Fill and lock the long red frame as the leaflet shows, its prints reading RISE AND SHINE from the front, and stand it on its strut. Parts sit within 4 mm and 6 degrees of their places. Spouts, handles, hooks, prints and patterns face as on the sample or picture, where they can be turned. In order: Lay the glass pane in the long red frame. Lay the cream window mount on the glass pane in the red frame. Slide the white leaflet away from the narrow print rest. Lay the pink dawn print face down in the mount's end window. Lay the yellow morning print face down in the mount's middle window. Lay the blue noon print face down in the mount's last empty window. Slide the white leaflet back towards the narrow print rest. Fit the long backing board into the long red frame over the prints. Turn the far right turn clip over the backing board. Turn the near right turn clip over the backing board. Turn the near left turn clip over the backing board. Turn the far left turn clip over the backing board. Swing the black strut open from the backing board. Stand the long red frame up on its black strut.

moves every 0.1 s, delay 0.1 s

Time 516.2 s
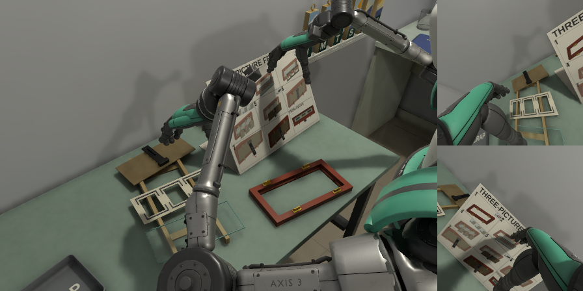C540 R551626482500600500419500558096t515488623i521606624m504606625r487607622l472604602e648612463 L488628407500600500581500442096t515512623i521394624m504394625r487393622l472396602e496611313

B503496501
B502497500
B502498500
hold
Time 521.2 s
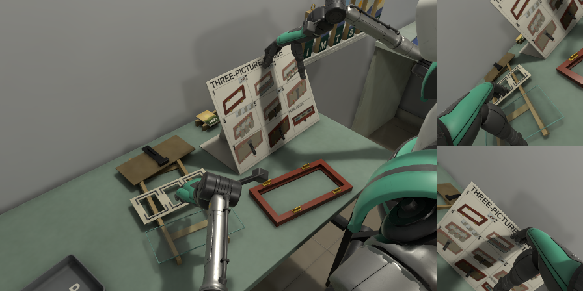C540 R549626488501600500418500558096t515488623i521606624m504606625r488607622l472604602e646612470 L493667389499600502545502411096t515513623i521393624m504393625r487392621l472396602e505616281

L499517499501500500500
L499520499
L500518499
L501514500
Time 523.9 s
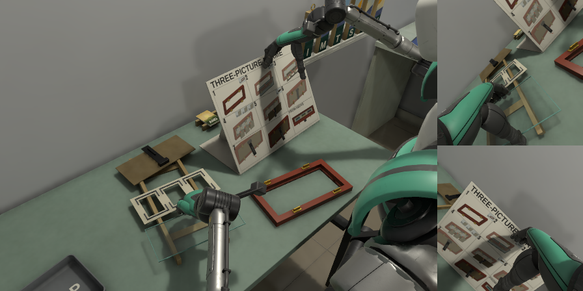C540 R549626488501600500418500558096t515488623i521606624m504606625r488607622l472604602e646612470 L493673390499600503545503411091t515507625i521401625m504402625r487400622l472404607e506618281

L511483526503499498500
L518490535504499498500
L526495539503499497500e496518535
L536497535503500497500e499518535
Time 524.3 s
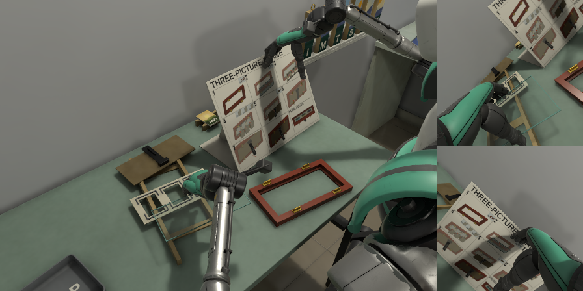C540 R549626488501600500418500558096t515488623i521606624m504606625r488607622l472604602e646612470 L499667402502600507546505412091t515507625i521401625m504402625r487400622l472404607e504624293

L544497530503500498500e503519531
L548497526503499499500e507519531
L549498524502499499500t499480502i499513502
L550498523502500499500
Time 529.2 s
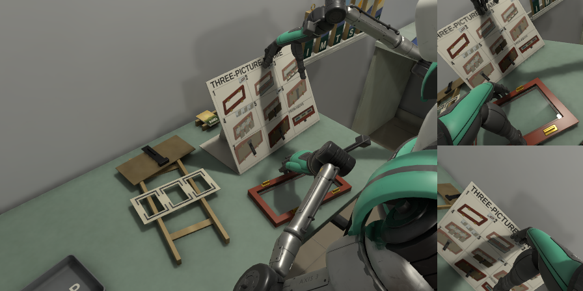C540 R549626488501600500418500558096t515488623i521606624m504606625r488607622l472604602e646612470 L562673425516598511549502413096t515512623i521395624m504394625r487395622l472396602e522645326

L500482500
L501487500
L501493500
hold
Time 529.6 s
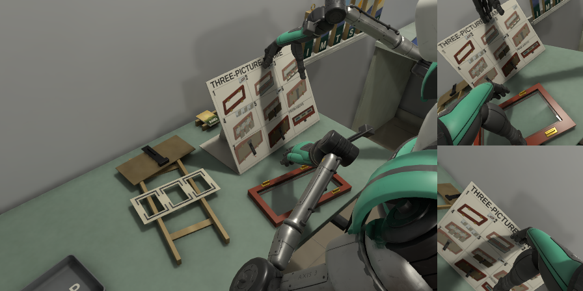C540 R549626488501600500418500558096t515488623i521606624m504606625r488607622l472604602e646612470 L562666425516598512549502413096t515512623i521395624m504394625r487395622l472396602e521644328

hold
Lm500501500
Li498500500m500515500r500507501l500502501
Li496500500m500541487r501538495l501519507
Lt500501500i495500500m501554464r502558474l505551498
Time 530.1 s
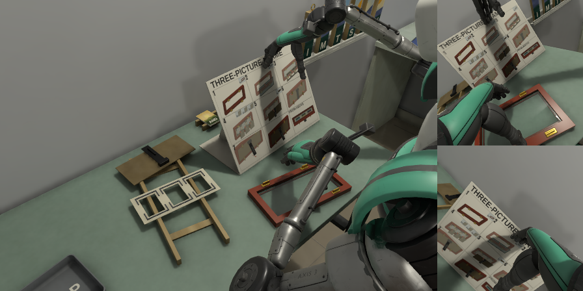C540 R549626488501600500418500558096t515488623i521606624m504606625r488607622l472604602e646612470 L562666425516598511549502413093t515512623i519394624m504414624r487408623l472401605e521644328

Lm502543453r502553450l507562471
Lm502520464r502527455l505541452
Lm501505483l502514463
Ll500498484
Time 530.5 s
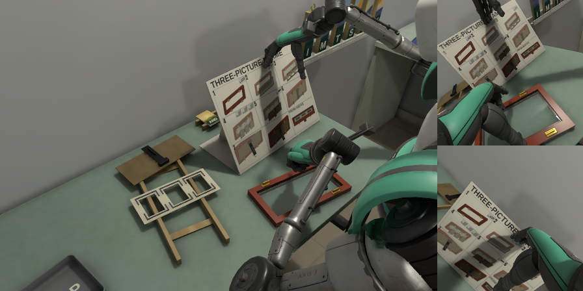C540 R549626488501600500418500558096t515488623i521606624m504606625r488607622l472604602e646612470 L562666425516598511549502413072t515512623i516395624m506456576r490460572l479462565e521644328

Lm500500498r500500498l500499495
L494498500500503500500t500490502i499505502r500499495
L485495499500508501500t500488502i499511502
L473492499500515502500t500488501i500511501
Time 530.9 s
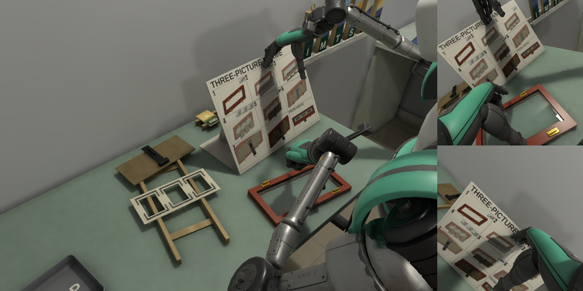C540 R550626488500600500418500558096t515488623i521606624m504606625r488607622l472604602e646612470 L559665424516598510544502410061t515505625i515400625m506456574r490460567l478461560e519643327

L459489499500523503500t500491498i500512496
L450489498500527504500t500491492i500510491
L446490497501529504500t500489486i500512485
L445494498501530503500t501489484i501511486
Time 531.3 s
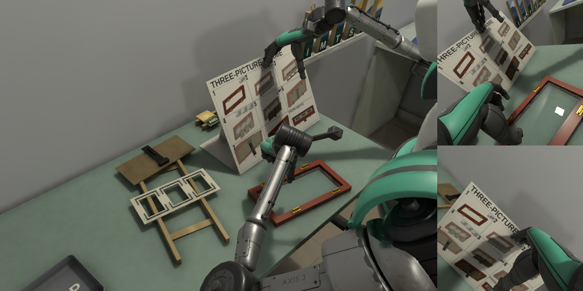C540 R549626488500600500418500558096t515488623i521606624m504606625r488607622l472604602e646612470 L539661423513599505507504400039t515491618i515417616m506456574r490460566l478461560e506631318

L445497498501529503500t501490489i502510491
L446499498501529504500t500497497i500499501l501500499
L446500498501530504500t500494497i500503498m500500498r500500498l501500498
L446502498501530504500t500497499i500502499m500501500r500501500l500500499
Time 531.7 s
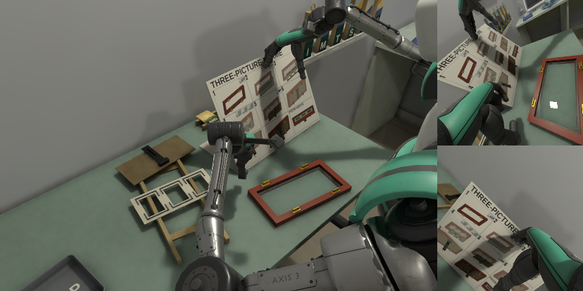C540 R549626488501600500418500558096t515488623i521606624m504606625r488607622l472604602e646612470 L514661423508600501464504407028t516482608i516424610m506456574r490460565l479461559e500622317

L446505498501530504500t500495498i501508496m500500499r500500499l500500499
L447511498501530504500t501493498i502509497m500500497r500500497l500500498
L448517499501529504500t501500500i500500501m500500501r500500501l500500501
L456518499501524504500i499496502r500500502
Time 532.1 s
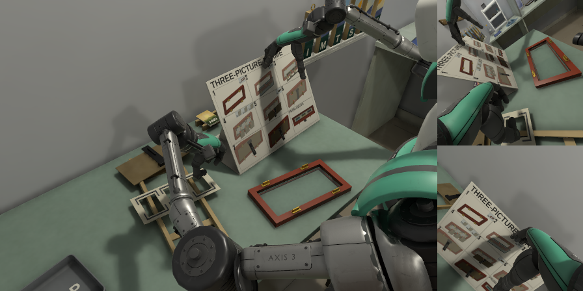C540 R549626488501600500418500558096t515488623i521606624m504606625r488607622l472604602e646612470 L491665422503600500427502432016t517476605i518432606m506456572r490460564l479461558e500618331

L467515498500518504500t500503501r500500502
L480510498500511503500
L491504499500505502500
hold
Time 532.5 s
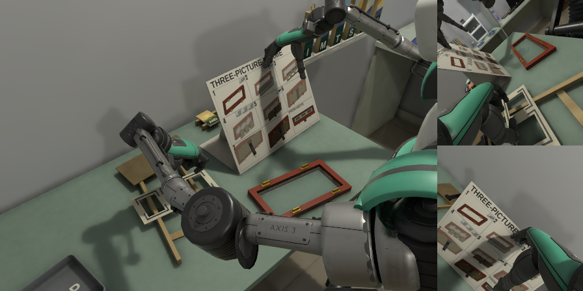C540 R549626488501600500418500558096t515488623i521606624m504606625r488607622l472604602e646612470 L481670422500600500416501446022t517479606i516427608m506457574r490460566l478461560e502614342

hold
hold
L500508498
L500517497499499500500
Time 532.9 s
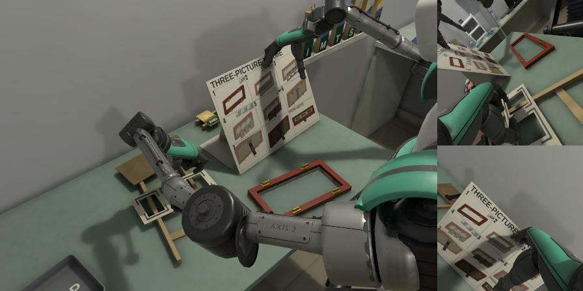C540 R549626488501600500418500558096t515488623i521606624m504606625r488607622l472604602e646612470 L481671421500600500416500446022t517479606i516427608m506457574r490460566l478461560e502614342

L500520497
L500519497
L499515498
L499510500
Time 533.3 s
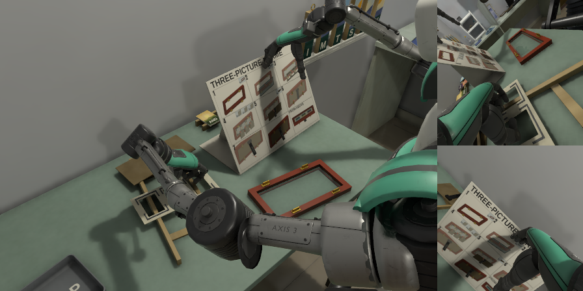C540 R549626488501600500418500558096t515488623i521606624m504606625r488607622l472604602e646612470 L481679420500600499416500446022t517479606i516427608m506457574r490460566l478461560e504617343

L500505500
hold
hold
Lt500497500i500503500
Lt501492500i501508500
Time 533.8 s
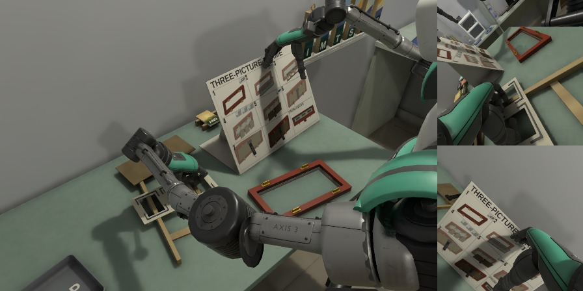C540 R549626488501600500418500558096t515488623i521606624m504606625r488607622l472604602e646612470 L481680420500600500416500446021t517478606i517428607m506457574r490460566l478461560e504617344

Lt501489500i502512500
Lt500491500i501511501
Lt500494500i500504501
Lt499504499i500501499
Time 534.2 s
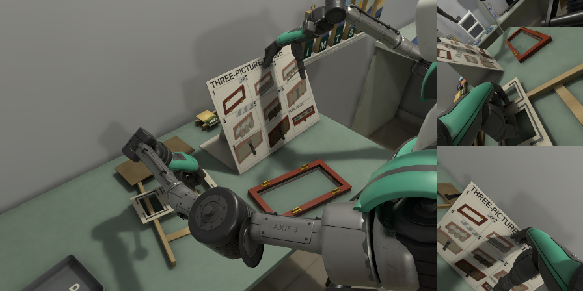C540 R550626488500600500418500558096t515488623i521606624m504606625r488607622l472604602e646612470 L481680420500600500416500446010t517471608i518436609m506457574r490460566l478461560e504617344

Lt500502497i501503497m500500497r500499498l501500498
L500502500r500500497
Lt500497499i500504499m500500497r500500497l501500497
Lm500500497r500500497
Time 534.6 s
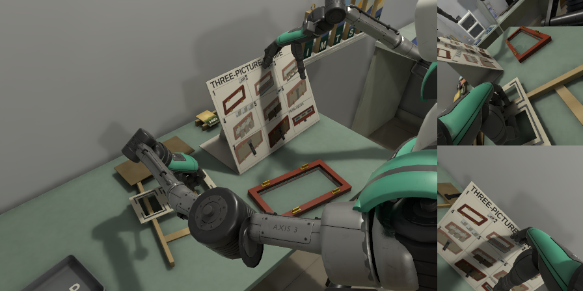C540 R549626488501600500418500558096t515488623i521606624m504606625r488607622l472604602e646612470 L481680420500600499416499446011t517473606i518438606m506457571r490460563l479461557e504617344

Lm500500497r500500497l501500497
Lt500498499m500500497r500500497
Lm500500497r500500497l500500498
L500500500m500500497r500499498l500499498
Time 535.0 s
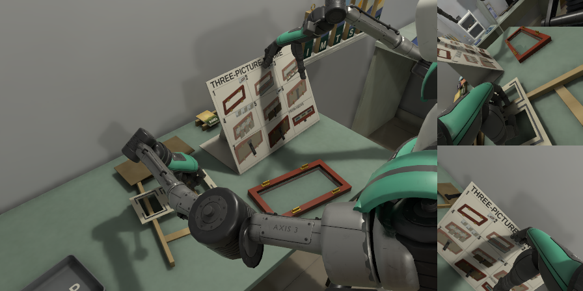C540 R549626488501600500418500558096t515488623i521606624m504606625r488607622l472604602e646612470 L481680420500600499416499446010t517472607i518437607m506457568r490460560l479461554e504617344

L500495500
L501489500m500499498r499499499
L507482500
L517479499501500501500i501505498r499499499l500499499e491500477
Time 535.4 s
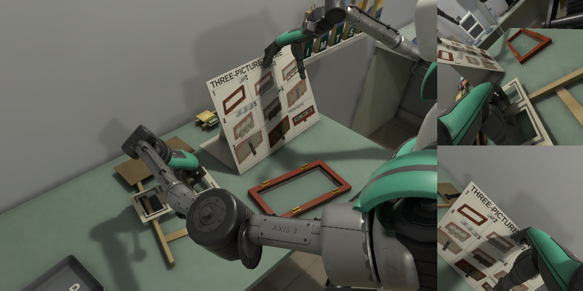C540 R549626488501600500418501558096t515488623i521606624m504606625r488606622l472604602e646612470 L482676420500600499416499446011t517472607i518437608m506456565r490459558l479460553e503617341

L532484497502501502500
L547491495503502502500
L556495496504502502500
L559497498504502502500
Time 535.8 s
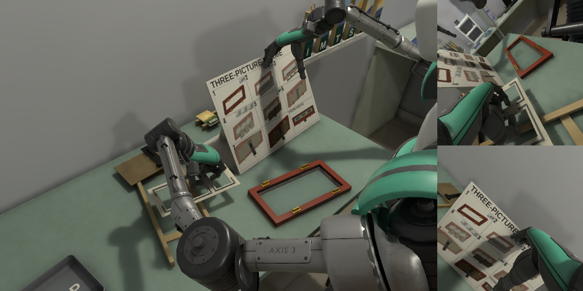C540 R549626488501600500418501558096t515488623i521606624m504606625r488607622l472604602e646612470 L500671419496600504415498447011t517472607i518437608m506456565r490459558l478459552e501621327

L561498500503501502500
L561499501502501502500e503508491
L561499502502501501500e503507498
L560499503502501500500e505508503
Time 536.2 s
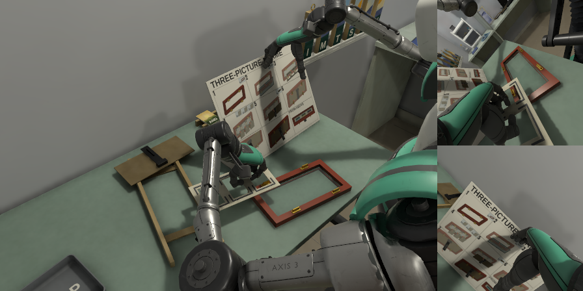C540 R549626488501600500418501558096t515488623i521606624m504606625r488607622l472604602e646613470 L527670419492599508414498449011t517472607i518437608m506456565r490459558l478459552e502625323

L559500504502501501500
L558500507503501501500
L557502512503501501500
L552503516503502502500
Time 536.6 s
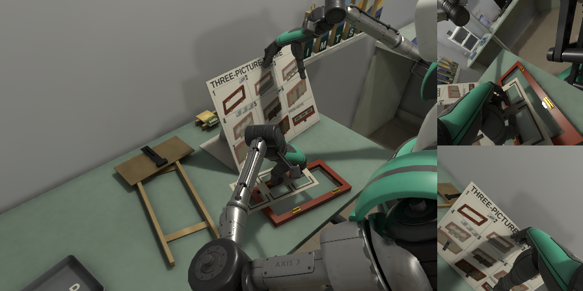C540 R549626488501600500418500558096t515488623i521606624m504606625r488607622l472604602e646613470 L552671423491599512414498450011t517472607i518437608m506456565r490459558l478459552e507630329

L540503514503502502500
L527502510503501502500
L513501505
hold
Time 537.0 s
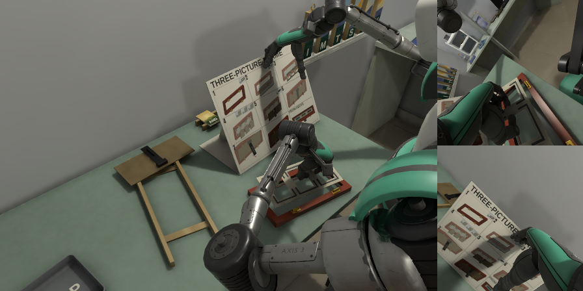C540 R550626488501600500418500558096t515488623i521606624m504606625r488607622l472604602e646613470 L565672428488598515413497451011t517472607i518437608m506456565r490459558l478459552e511632336

hold
hold
L499505501499499499500
L498511502498498498500
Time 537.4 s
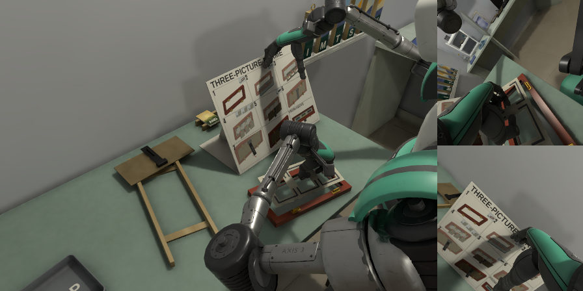C540 R549626488501600500418500558096t515488623i521606624m504606625r488607622l472604602e646612470 L565673428489598515413497451011t517472607i518437608m506456565r490459558l478459552e511632336

L498513502498498498500
L499512501
L500510500
L501506500
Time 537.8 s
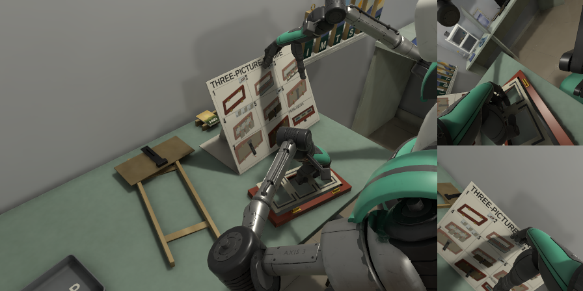C540 R549626488501600500418500558096t515488623i521606624m504606625r488607622l472604602e646613470 L564678428490599513414498449011t517472607i518437608m506456565r490459558l478459552e512634336

L502503500
L503501500
L502501500500499499500
L501501500500500498500
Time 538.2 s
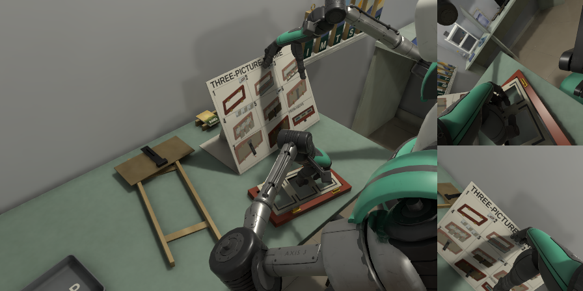C540 R549626488501600500418500558096t515488623i521606624m504606625r488607622l472604602e646612470 L565679428491599513414499449011t517472607i518437608m506456565r490459558l478459552e513635336

L500502499500500498500
L500502498
L501503497499500499500
L501503497497500499500
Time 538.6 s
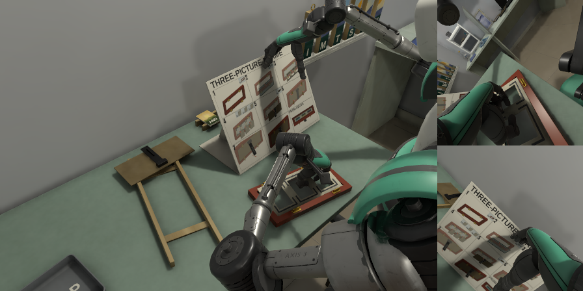C540 R549626488501600500418500558096t515488623i521606624m504606625r488607622l472604602e646612470 L565680428493599512414500449011t517472607i518437608m506456565r490459558l478459552e513635335

L500504499496500498500
L500504500495500497500
L500504500493500496500
L499503501493500496500
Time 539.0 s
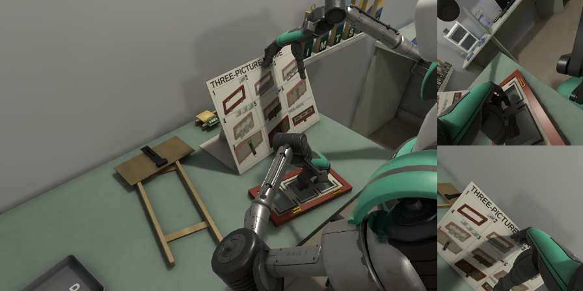C540 R549626488501600500418500558096t515488623i521606624m504606625r488607622l472604602e646613470 L566682427497600504414500449011t517472607i518437608m506456565r490459558l478459552e514635337

L499503501494500496500t499498498r500499499
L500502501495500497500t499499499i501503499
Li500501500r500499500
Lt500501500i500499500r500501501
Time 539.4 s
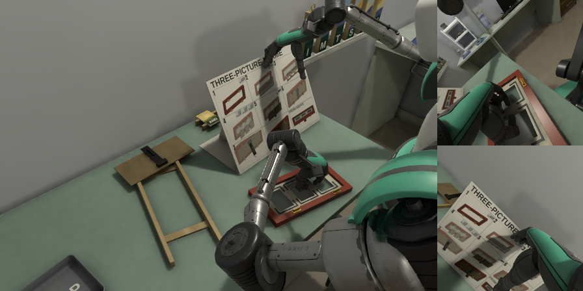C540 R549626488501600500418500558096t515488623i521606624m504606625r488607622l472604602e646612470 L566683427502600497414500449011t517472607i518437608m506456565r490458557l478459552e515635340

Lt500502500
Lt500503500i500498500
Lt500503500i500497500
Lt500506502i499492500m500500502r500500501l500500501
Lt499504500i498491500m500501505r500500503
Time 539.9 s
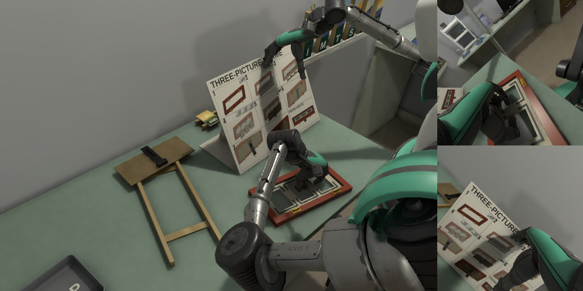C540 R549626488501600500418500558096t515488623i521606624m504606625r488607622l472604602e646613470 L566683427502600497414500449015t517476607i518435607m506456565r490459558l479459552e515635340

Lm500500506r500500504l501503503
Lt499502499i499499500m500500506r500500504l501503504
Lt500500499i500501500m500500504r500499503
Lt500499500m500500503r500500502
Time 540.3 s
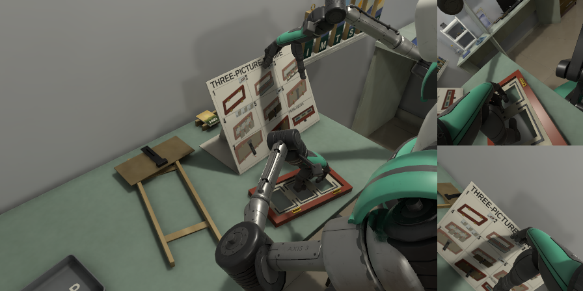C540 R549626488501600500418500558096t515488623i521606624m504606625r488607622l472604602e646613470 L566683427502600497414500449022t516479606i517428607m506456572r490459563l479462556e515635340

Lr500500502l500500501
Lt500499500m500500501l500500501
Li500500501r500500502
Lr500501501l500499501
L499496500r500501501
L499492500l500499501
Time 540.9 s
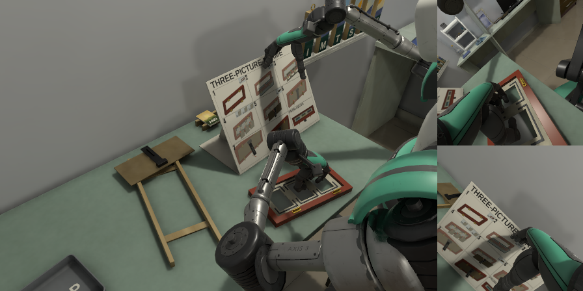C540 R549626488501600500418500558096t515488623i521606624m504606625r488607622l472604602e646613470 L566683427502600497414500449020t516478606i517429608m506456574r490460566l478462558e515635340

L500485500
L501480499
L500478499
L500479500
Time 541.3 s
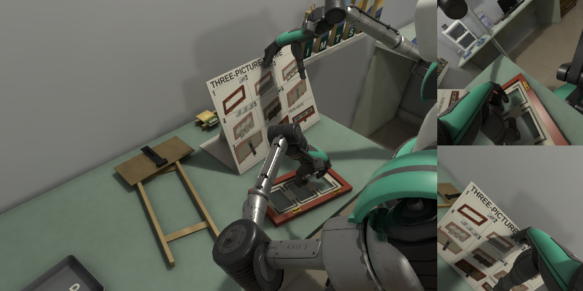C540 R549626488501600500418500558096t515488623i521606624m504606625r488607622l472604602e646613470 L565676427502600497414500449020t516478606i517429608m506456574r490460566l478461559e513633340

L500483500
L501489500
L500494500
hold
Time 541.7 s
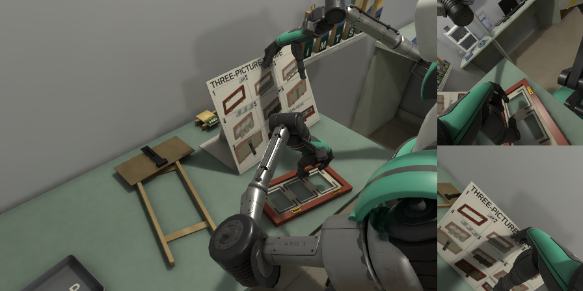C540 R549626488501600500418500558096t515488623i521606624m504606625r488607622l472604602e646613470 L565670427502600497414500449020t516478606i517429608m506456574r490460566l478461559e513631341

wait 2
Lt501500502i500499502
Lt501505509i498492510
Lt501517516i498480516
Lt501527515i499473513
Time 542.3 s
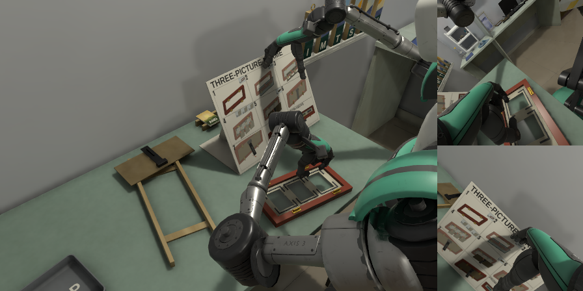C540 R549626488501600500418500558096t515488623i521606624m504606625r488607622l472604602e646613470 L565670427502600497414500449026t517481612i515423616m506456574r490460566l478461559e512631341

Lt501528507i501479505
Lt498517501
Li500495499
Lt498503500i500496499
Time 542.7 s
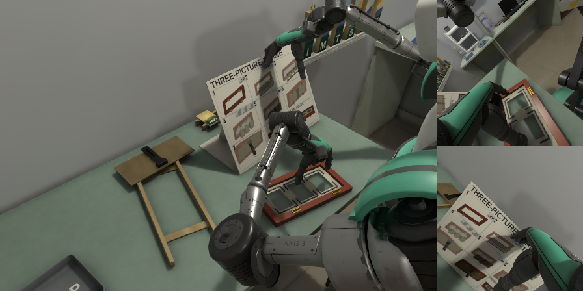C540 R549626488501600500418500558096t515488623i521606624m504606625r488607622l472604602e646613470 L565670427502600497414500449068t517510623i516398625m506456574r490460566l478461559e512631341

Lt499502500
hold
hold
Ri499500500m500493500r500499500
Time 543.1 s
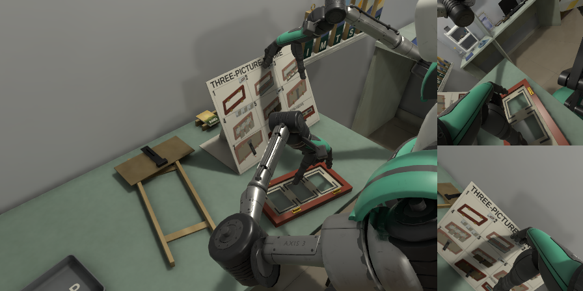C540 R549626488501600500418500558096t515488623i521606624m504606625r488607622l472604602e646613470 L565670427502600497414500449072t515512623i515394624m506456574r490460566l478461559e512631341

Ri497500500m500467494r500480501l501492504
Ri495500500m501445473r501448487l503463506
Ri495500500m502449457r502438457l507439486
Rm502473461r502459447l506447460
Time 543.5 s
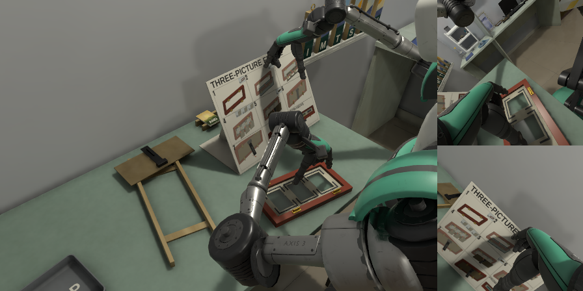C540 R549626488501600500418500558075t515488623i516605624m505552600r488554607l474565607e646613470 L565670427502600497414500449072t515512623i515394624m506456574r490460566l478461559e512631341

Rm501492478r502486461l505474456
Rm500497492r501499487l501496474
Rm500499495r500500498l500500492
Rr500500498l500500498
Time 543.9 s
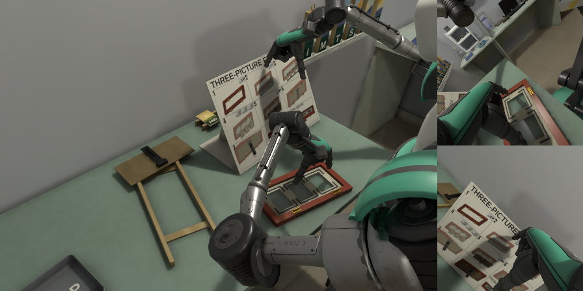C540 R549626488501600500418500558072t515488623i515605624m506543577r490540569l479539564e646613470 L565670427502600497414500449072t515512623i515394624m506456574r490460566l478461559e512631341

Rl500500498
hold
R501499500t500502501i500494502r500500498l500500497 Lt500497501i500502501
R507495498496502501500t500507502i500487502r500500499 L496497500499497498500t500491502i500507502
R516489497492504503500t500512501i500484501 L490494500497493496500t500487501i500511501
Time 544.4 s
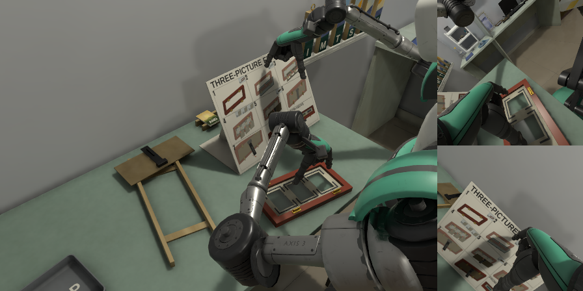C540 R551625488500600498419501559066t515490624i515599626m506543575r490540566l479539560e648612470 L565669427503600496415501447067t516509624i515397625m506456574r490460566l478461559e512631341

R527483497486506504500t500513501i500488500 L481491499495488493500t500488500i500512501
R536480498482507505500i500490500e529496490 L475488499494483490500t500490500i500512500
R539488505480508506500i500488500e522517484 L471485499493480489500t499490500i499512500
R540503518480508506500t500504498i500489500 L468484498491479488500t499487500i499512500e490496484
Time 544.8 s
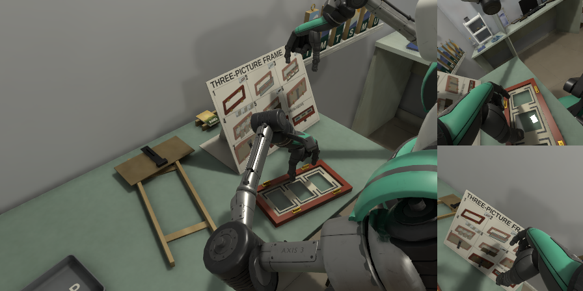C540 R564618487490596475425510565045t515503625i515582626m506543575r490540566l479539560e658612466 L555664427518598490430506429044t515494625i515413626m506456574r490460566l478461559e510631335

R540518530481508505500t500508499i500489499 L466484498491478487500t500489500i500511500e491495483
R538528538482507505500t500510500i500495500 L465484498491478486500t500490500i500512500e493496483
R537533541482507505500t500511500i500495500 L465485498491478486500t500491500i500505500
R537534541483507505500t500511500 L465485499491478487500i500506500
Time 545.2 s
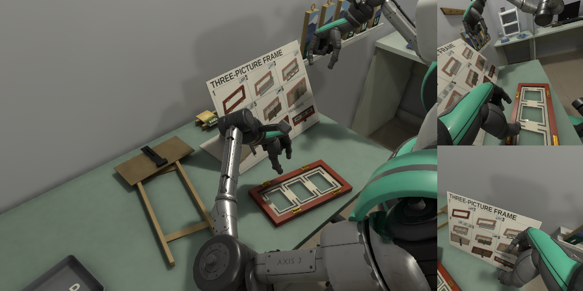C540 R580628501478584451431522569030t515513625i515573625m506543575r490540566l479539560e660625458 L541657426542590487459506409024t515481625i515427626m506456574r490460566l478461559e506629328

R530535539482507505500t500510500i500497500 L462485503492478487500t500499499i500505499
R519537537481508505500t500506499i500490498m500500499r500500499l500501499 L456487507492478487500t501496499i501510499m500500497r500500497l501499498
R504540534479509506500t500501500i500499500r500501500 L451489512491478487500t500499500i500502500m500500501r500499500l501500501
R491541530477510507500t500502500i500498500 L449490515491478487500t500494499i500503499m500500499r500500499l501500500
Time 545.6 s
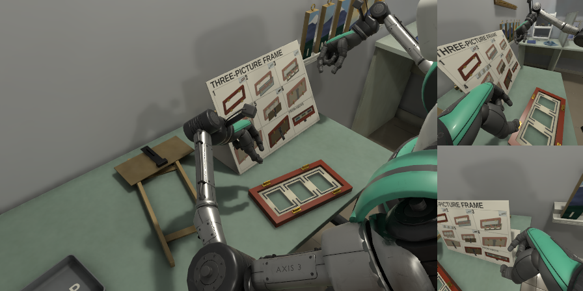C540 R588642516464564432437537568017t515522624i515566625m506543574r490540566l478539559e656626459 L523651429562578494492498400016t515476624i516434625m506456572r490460564l479460558e504627326

R486536524480509506500t500501501i500504501m500501501r500500501l501500501 L454493516492478488500t500501500i500496500m500500502r500500502l500500501
R487526516486506504500t500501500 L462497516492478488500t500501500l500500501
R492515509492504502500 L473502514491478487500r500500501
L483505513491477487500e499499501
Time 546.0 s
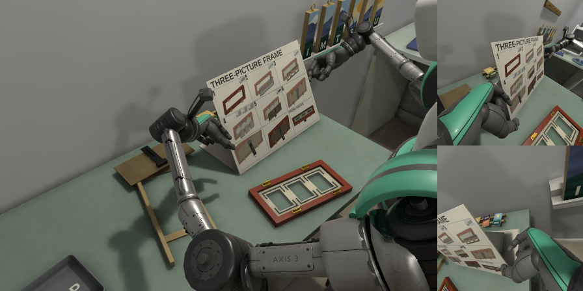C540 R583653524453544424440548564019t515523624i515570626m506544575r490540567l479539560e645625464 L506649436577564507524483404018t515476624i516430625m506456574r490460566l479461560e504624330

R499501500 L489507513492477488500
L491508512492477488500
L492508512491478487500
L492508512492479487500
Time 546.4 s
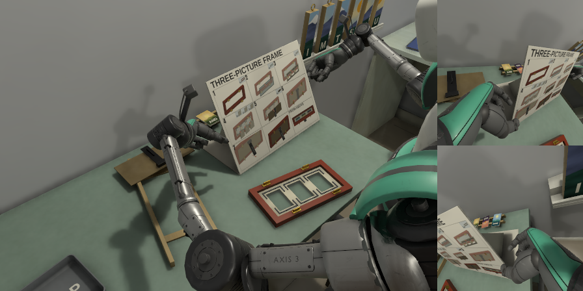C540 R583654524452544424441548565019t515523624i515570626m506544575r490540567l479539560e645626464 L502652443582551527549464421018t515476624i516430625m506456574r490460566l479461560e504625330

L493506510493482490500
L495505507495487493500
L498502504497492496500
hold
